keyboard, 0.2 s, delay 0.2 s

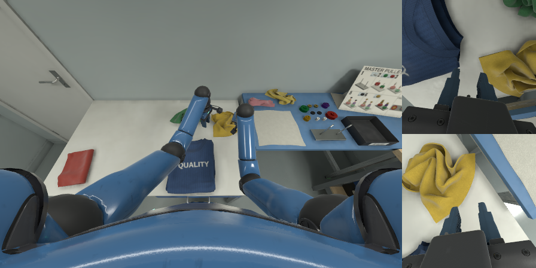R 239 662 500, 17 91 37, 91 0 -42, 32. L 30 663 506, 10 99 -4, 50 -2 87, 31. Base. Head 0 57. Camera 1652, 0 84 54, 100 0 0

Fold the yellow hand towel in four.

R> d14 r2 w28 e3 L> d16 r3 w7 k1 q5 l3
